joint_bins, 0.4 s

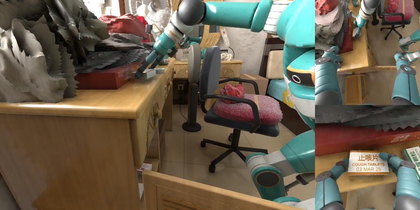R joints 128 57 -85 119 -126 91 8, 595 -99 826, 69 -14 -71, -12 -99 8, 78, tips 0 -50 146, 12 35 146, -12 54 146. L joints 84 70 2 102 -62 98 -138, 488 196 1006, 8 -76 -65, -94 16 -30, 126, tips 0 75 145, 12 -74 147, -12 -74 147. Torso joints 276. Camera 449 442 904, 17 -91 -37, -98 -17 -4

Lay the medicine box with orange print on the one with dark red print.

133 130 133 127 136 131 123 125 128 128 128 128 128 128 128 128 128 128 128 128 128 128 128 128 255 128 128 128 128 128 128 128 128 128 128
